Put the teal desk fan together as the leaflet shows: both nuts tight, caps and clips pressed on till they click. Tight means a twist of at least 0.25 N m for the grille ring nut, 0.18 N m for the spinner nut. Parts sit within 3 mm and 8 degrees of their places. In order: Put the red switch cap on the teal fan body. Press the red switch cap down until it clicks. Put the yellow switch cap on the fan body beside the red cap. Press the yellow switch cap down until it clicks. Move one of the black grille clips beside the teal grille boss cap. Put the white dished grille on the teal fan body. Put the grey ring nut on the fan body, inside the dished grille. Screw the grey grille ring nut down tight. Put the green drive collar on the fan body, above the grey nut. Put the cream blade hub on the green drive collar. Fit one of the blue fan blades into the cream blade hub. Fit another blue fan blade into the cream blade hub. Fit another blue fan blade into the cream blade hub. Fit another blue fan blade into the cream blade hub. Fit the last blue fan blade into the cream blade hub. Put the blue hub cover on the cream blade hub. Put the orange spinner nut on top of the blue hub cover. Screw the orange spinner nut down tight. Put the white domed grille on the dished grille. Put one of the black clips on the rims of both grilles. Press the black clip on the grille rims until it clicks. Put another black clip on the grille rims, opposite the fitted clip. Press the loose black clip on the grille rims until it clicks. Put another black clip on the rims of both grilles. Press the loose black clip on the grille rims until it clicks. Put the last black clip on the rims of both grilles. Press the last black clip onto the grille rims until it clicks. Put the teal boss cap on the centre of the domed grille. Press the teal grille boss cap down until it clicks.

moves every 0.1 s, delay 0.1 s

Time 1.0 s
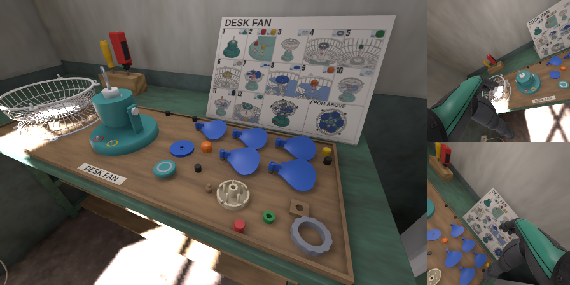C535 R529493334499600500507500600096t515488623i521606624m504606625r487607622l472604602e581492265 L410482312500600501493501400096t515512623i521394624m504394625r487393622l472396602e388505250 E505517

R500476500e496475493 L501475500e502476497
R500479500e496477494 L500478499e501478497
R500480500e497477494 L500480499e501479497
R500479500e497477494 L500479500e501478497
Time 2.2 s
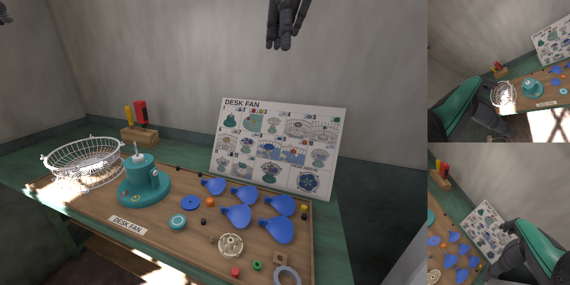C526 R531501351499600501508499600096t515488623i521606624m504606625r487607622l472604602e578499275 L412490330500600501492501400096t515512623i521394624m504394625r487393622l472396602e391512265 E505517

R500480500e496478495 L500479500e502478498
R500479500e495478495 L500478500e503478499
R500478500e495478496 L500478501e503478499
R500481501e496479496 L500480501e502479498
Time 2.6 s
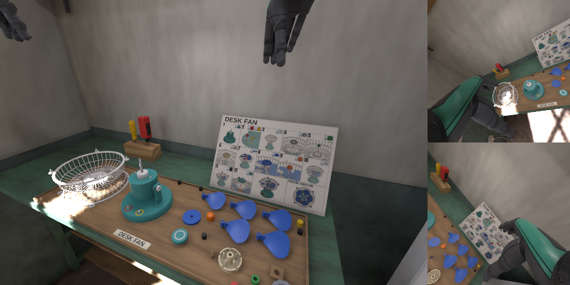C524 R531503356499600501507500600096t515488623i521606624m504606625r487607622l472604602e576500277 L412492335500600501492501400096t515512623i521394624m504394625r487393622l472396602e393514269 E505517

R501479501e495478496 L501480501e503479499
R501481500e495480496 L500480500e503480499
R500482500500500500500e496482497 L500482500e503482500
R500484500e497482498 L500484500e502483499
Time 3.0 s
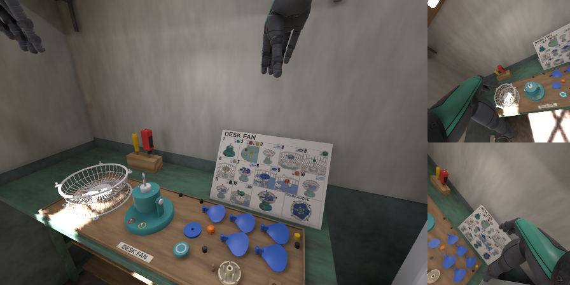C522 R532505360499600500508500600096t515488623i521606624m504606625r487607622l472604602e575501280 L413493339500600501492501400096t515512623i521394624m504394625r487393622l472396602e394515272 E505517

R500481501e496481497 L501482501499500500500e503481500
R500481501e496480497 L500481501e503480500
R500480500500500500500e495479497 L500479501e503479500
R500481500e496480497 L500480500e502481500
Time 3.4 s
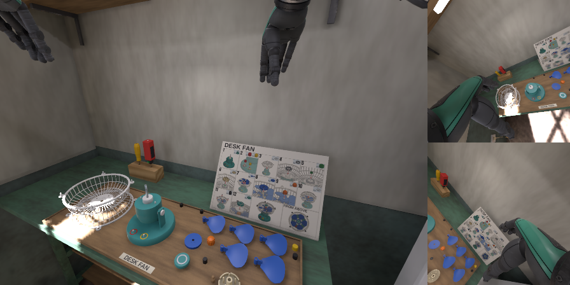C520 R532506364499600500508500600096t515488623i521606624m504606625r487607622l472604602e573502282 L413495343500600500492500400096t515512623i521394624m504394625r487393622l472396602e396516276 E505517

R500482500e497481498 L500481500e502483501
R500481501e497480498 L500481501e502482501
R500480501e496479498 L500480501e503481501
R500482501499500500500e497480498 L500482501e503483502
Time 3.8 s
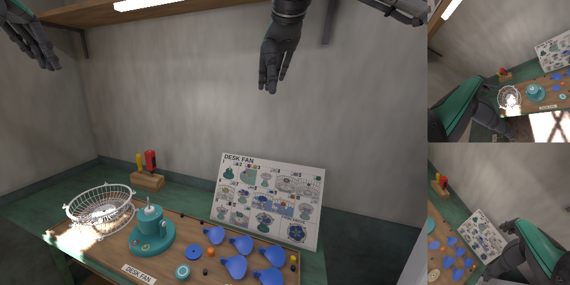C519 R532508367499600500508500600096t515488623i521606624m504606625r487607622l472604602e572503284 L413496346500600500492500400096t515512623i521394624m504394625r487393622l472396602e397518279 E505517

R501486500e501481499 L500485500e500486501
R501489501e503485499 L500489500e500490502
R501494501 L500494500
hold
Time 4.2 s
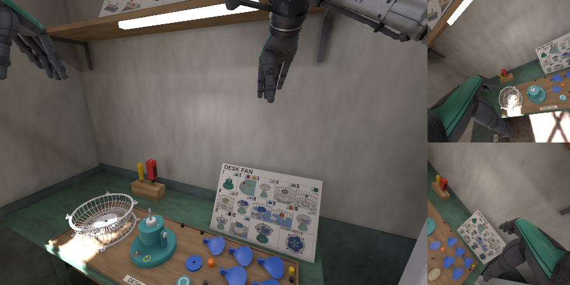C518 R533511370499600499508501600096t515488623i521606624m504606625r487607622l472604602e572506286 L413499348500600500492500400096t515512623i521394624m504394625r487393622l472396602e397522282 E505517

R500500500 L500500501
hold
hold
hold
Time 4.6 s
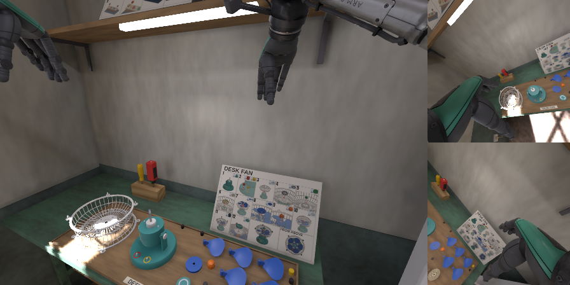C518 R533511370499600499508501600096t515488623i521606624m504606625r487607622l472604602e572506285 L413499348500600500492500400096t515512623i521394624m504394625r487393622l472396602e397522282 E505517

hold
B501504499
B502510496
B504517493
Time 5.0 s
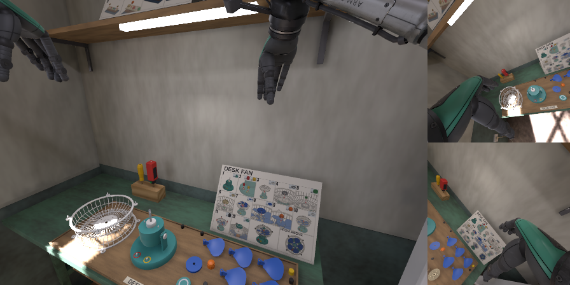C518 R533511369499600499508501600096t515488623i521606624m504606625r487607622l472604602e571506286 L413499348500600500492500400096t515512623i521394624m504394625r487393622l472396602e396522283 E505517

B505523491
B507530490
B508536487
B510541485
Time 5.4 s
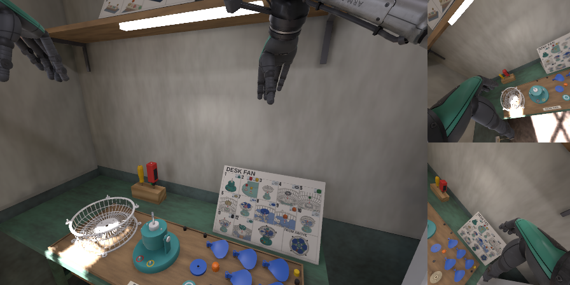C518 R533511369499600499508501600096t515488623i521606624m504606625r487607622l472604602e570506286 L413499348500600500492500400096t515512623i521394624m504394625r487393622l472396602e395522283 E505517

B511546483
B512551482
B513556480
B514559478
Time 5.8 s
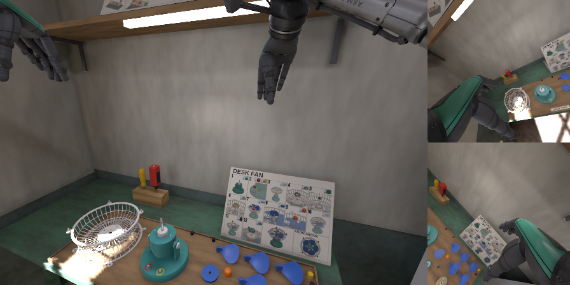C518 R533511369499600499508501600096t515488623i521606624m504606625r487607622l472604602e569506286 L413499348500600500492500400096t515512623i521394624m504394625r487393622l472396602e394522284 E505517

B515562477
B516565476
B516567476
B516568475
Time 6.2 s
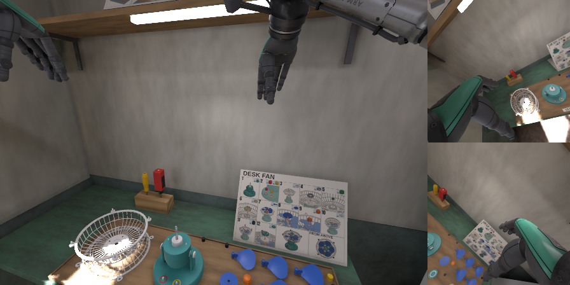C518 R533511369499600499508501600096t515488623i521606624m504606625r487607622l472604602e569506286 L413499348500600500492500400096t515512623i521394624m504394625r487393622l472396602e394522284 E505517

B516568475
B517568475
B516567476
B516566476
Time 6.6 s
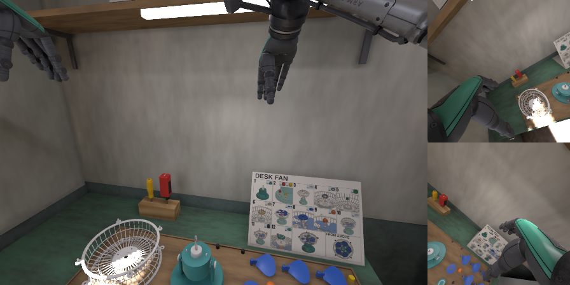C518 R533511369499600499508501600096t515488623i521606624m504606625r487607622l472604602e569506286 L413499348500600500492500400096t515512623i521394624m504394625r487393622l472396602e395522284 E505517

B515563477
B515561478
B514557479
B513554480
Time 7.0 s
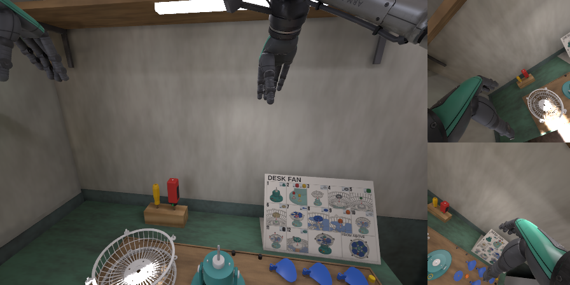C518 R533511369500600499508501600096t515488623i521606624m504606625r487607622l472604602e570506286 L413499348500600500492500400096t515512623i521394624m504394625r487393622l472396602e396522284 E505517

B511549482
B510544484
B509538486
B508532488
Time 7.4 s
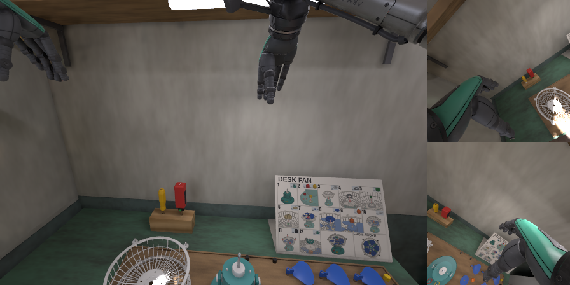C518 R533511369500600499508501600096t515488623i521606624m504606625r487607622l472604602e571506285 L413499348500600500492500400096t515512623i521394624m504394625r487393622l472396602e397522283 E505517

B506526490
B504520493
B503514495
B502507497
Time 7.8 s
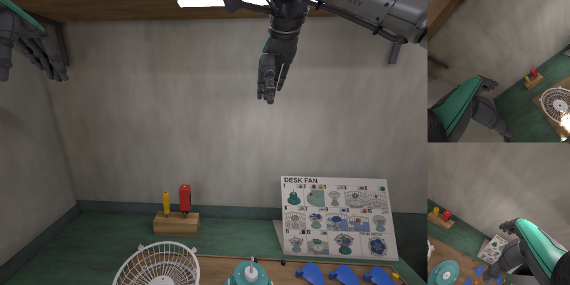C518 R533511369500600499508501600096t515488623i521606624m504606625r487607622l472604602e572506285 L413499348500600500492500400096t515512623i521394624m504394625r487393622l472396602e398522282 E505517

hold
hold
hold
hold
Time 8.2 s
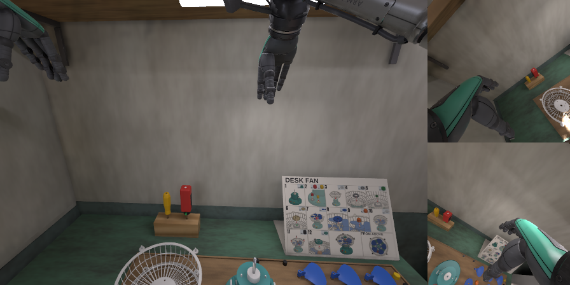C518 R533511369499600499508501600096t515488623i521606624m504606625r487607622l472604602e572506285 L413499348500600500492500400096t515512623i521394624m504394625r487393622l472396602e397522282 E505517

hold
hold
E498512
E494539
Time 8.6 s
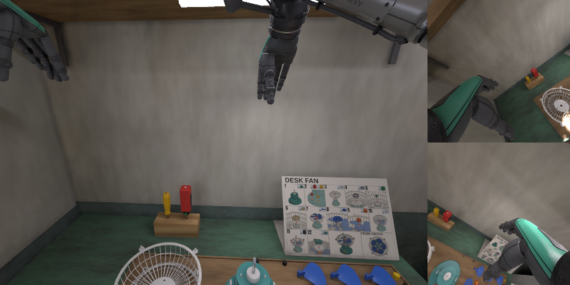C518 R533511369500600499508501600096t515488623i521606624m504606625r487607622l472604602e572506285 L413499348500600500492500400096t515512623i521394624m504394625r487393622l472396602e398522282 E505517

E488572
E484599
E482607
E485593
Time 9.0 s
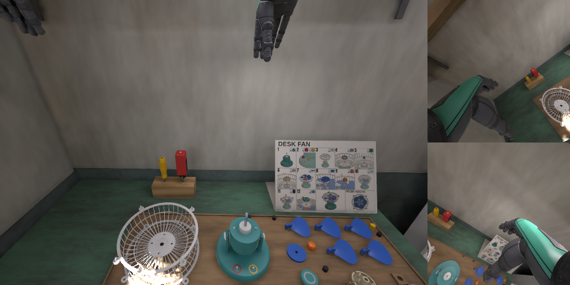C534 R526505371499600499503501600096t515488623i521606624m504606625r487607622l472604602e569500289 L408493345500600500497500400096t515512623i521394624m504394625r487393622l472396602e395516278 E503533

E490561
hold
hold
hold
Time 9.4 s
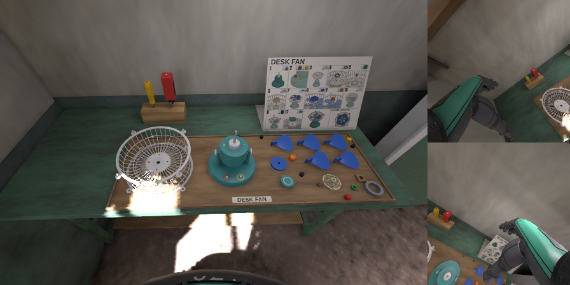C549 R520500374500600499499501600096t515488623i521606624m504606625r487607622l472604602e567495294 L403488343500600500501500400096t515512623i521394624m504394625r487393622l472396602e393510275 E500548

hold
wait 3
Ri499500500m500493500r500499500
Ri497500500m500467494r500480501l501492504
Ri495500500m501444473r501448487l503463506
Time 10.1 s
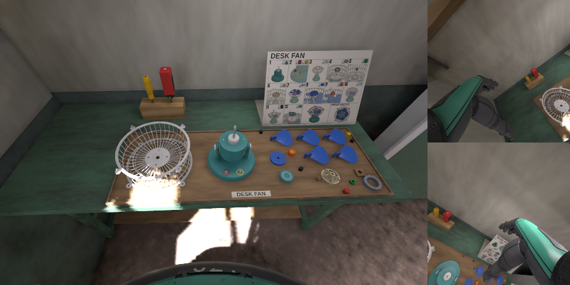C550 R520499374500600499499501600096t515488623i521606624m504602625r487606622l472604602e567494294 L403487343500600500501500400096t515512623i521394624m504394625r487393622l472396602e393510275 E500549

Ri495500500m502449457r502437457l507439486
Rm501472460r502457447l506446460
Rm501492478r502485460l505473455
Rm501498493r501499486l501496473
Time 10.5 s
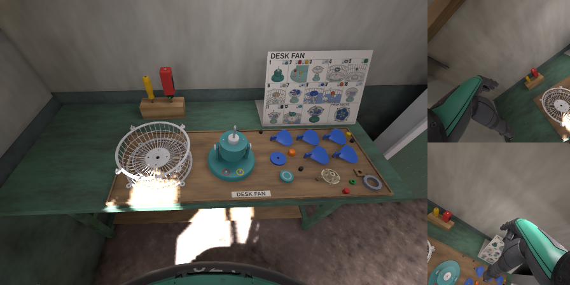C550 R520499374500600499499501600072t515488623i515605624m506545582r489540576l479539579e567494294 L403487343500600500501500400096t515512623i521394624m504394625r487393622l472396602e393510275 E500549

Rm500499495r500500498l500500491
Rr500500498
Rr500501497l500500498
R499500500500500501500r500500498
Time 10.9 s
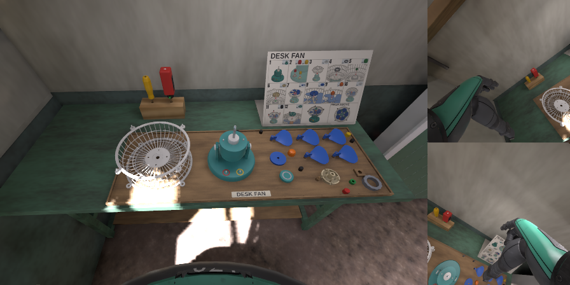C550 R520499374500600499499501600072t515488623i515605624m506543575r490540568l479538563e567494294 L403487343500600500501500400096t515512623i521394624m504394625r487393622l472396602e393510275 E500549

R496501500500499503500r500500499l500500498
R492502500500498506500l500500498
R488503499499497509500e506502500
R484503498499496512500e509502499
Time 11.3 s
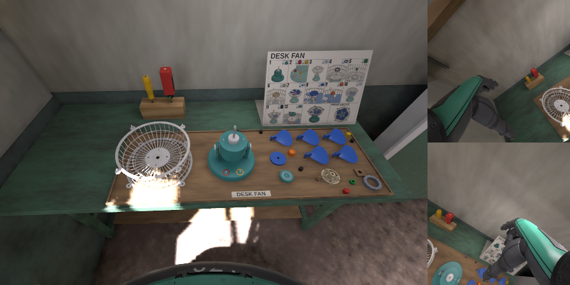C550 R517500375494600499497501600072t515488623i515605624m506543575r490540567l478539560e568495295 L403487343500600500501500400096t515512623i521394624m504394625r487393622l472396602e393510275 E500549

R480502497499495516500e512503499
R477502495498494520500e515506500
R474501493496494523500e515507500
R472498490495495526500e517508500
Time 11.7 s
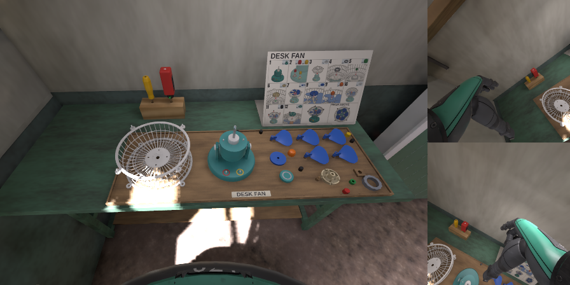C550 R508501373471596495489502599072t515488623i515605624m506543575r490540567l478539560e573497295 L403487343500600500501500400096t515512623i521394624m504394625r487393622l472396602e393510275 E500549

R471494487493495530500e519509500
R472489484490496534500e521510499
R474483482487497537500e522511498
R478478481484498539500e523512497
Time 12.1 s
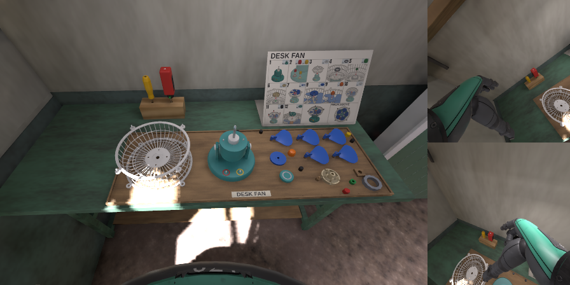C550 R495497367435574482482507598072t515488623i515605624m506543575r490540567l478539560e581501294 L403487343500600500501500400096t515512623i521394624m504394625r487393622l472396602e393510275 E500549

R485472482481500541500e524513497
R493468485477502543500e526514495
R502465489473503544500e525514494
R512465495469504545500e526516492
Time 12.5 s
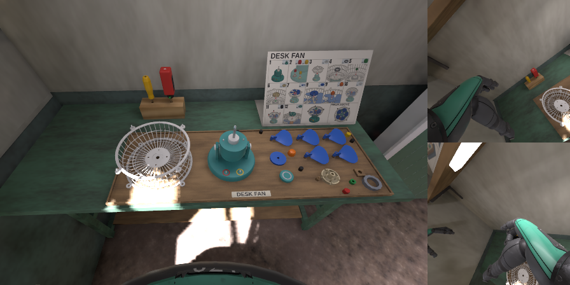C550 R488484360407520470474522594072t515488623i515605624m506543575r490540567l478539560e591506292 L403488343500600500501500400096t515512623i521394624m504394625r487393622l472396602e393510275 E500549

R523468504465506545500e526518491
R533474512461508545500e526519490
R542484520458509545500e526518487
R549498527456510544500e525518486
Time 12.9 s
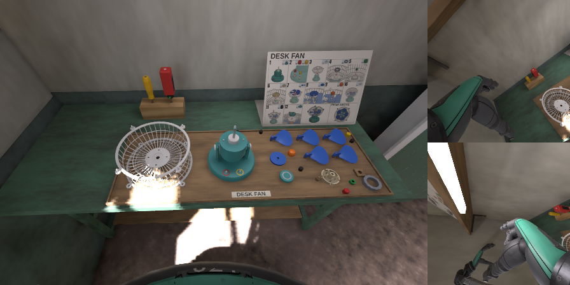C550 R498469363414450487461547579072t515488623i515605624m506543575r490540567l478539560e601512288 L403488343500600500501500400096t515512623i521394624m504394625r487393622l472396602e393510275 E500549

R553515531453512541500
R555532532451513539500
R555550528450514537500e522517482
R552566522449514535500e521515480
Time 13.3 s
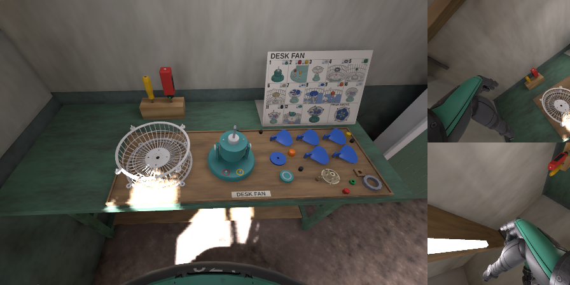C550 R522476378456422546440563549072t515488623i515605624m506543575r490540567l478539560e611519281 L403488343500600500501500400096t515512623i521394624m504394625r487393622l472396602e393510275 E500549

R550579513447515532500e520515479
R551587504447516531500
R556593494447518531500
R566594486449522533500
